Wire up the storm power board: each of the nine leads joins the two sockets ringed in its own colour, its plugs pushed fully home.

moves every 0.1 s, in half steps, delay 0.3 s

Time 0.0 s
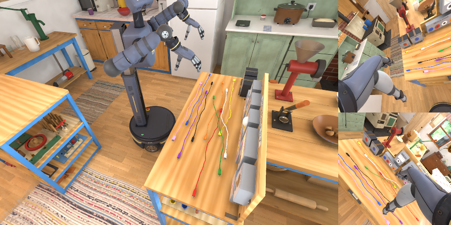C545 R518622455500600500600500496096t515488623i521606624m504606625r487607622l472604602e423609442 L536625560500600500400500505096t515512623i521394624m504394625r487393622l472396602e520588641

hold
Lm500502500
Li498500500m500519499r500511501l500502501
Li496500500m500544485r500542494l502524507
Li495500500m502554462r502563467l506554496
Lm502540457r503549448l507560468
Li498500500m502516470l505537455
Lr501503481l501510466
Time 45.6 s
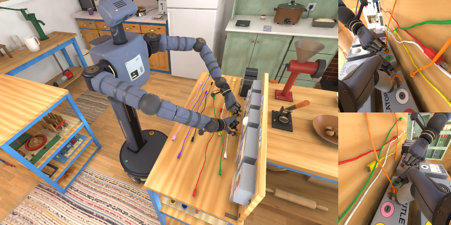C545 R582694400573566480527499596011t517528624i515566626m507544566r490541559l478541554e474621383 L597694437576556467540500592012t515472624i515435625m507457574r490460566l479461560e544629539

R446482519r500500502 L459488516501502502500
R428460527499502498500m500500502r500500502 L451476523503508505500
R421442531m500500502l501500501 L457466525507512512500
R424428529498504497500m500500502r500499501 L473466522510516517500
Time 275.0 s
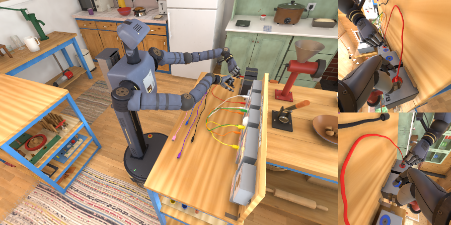C545 R601693498576558470537500593015t515526624i515568625m507544574r490540566l478539559e514656423 L622693537574557464543500590017t515475624i515431626m506456571r490459564l478461557e524668570

R454480496502510502500 L438476524495470505500r500501501l500500501
R462480488503512503500 L453482517497474505500
R474482485503512503500 L462488515497478505500m500500501
R480484484503510503500 L468492513497478505500
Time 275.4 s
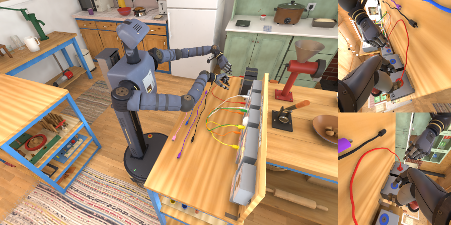C545 R592690500575558468540499592015t515526624i515568625m507544574r490540566l478539559e514656421 L607688545578558476527503596016t515474624i515431626m506456573r490459566l478461559e504667588

R482486484503510503500 L468490513497478503500e454474523
R481484482503512503500 L464490512497480503500e452506513
R481482482503514503500 L463490517497478505500e450528507
R479480478505514503500e504490489 L460486521497474505500e446534504
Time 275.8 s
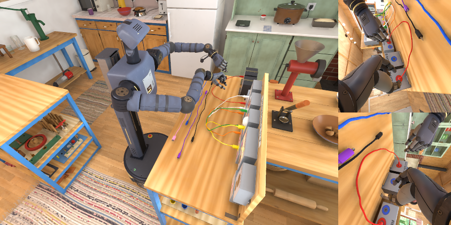C545 R586687497571561463547498588015t515526624i515568625m507544574r490540566l478539559e514656418 L599685549579561489510506599016t515474624i515431626m506456574r490460566l478461560e491656598

R475478473505516503500 L452482525497468505500
R474476469505518505500e505478485 L448480524497466505500
R473476471505518505500e505470487 L448478524497466505500
R473474471505518503500e506468488 L448478526495466505500
